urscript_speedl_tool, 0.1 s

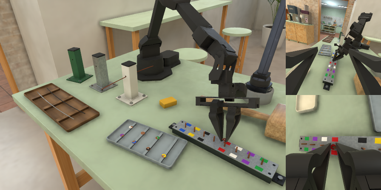R 191 374 416, -5 87 -48, -76 28 58, 11. L 314 215 295, -82 7 56, 55 -10 83, 66. Camera 419, -2 50 87, 100 5 0

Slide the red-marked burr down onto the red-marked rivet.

speedl(in_tool([-0.007, 0.000, 0.009, 0.00, 0.00, 0.00]), a=5) # right
rq_move(253) # right
speedl(in_tool([0.000, 0.000, 0.000, 0.00, 0.00, 0.00]), a=5) # left
rq_move(0) # left
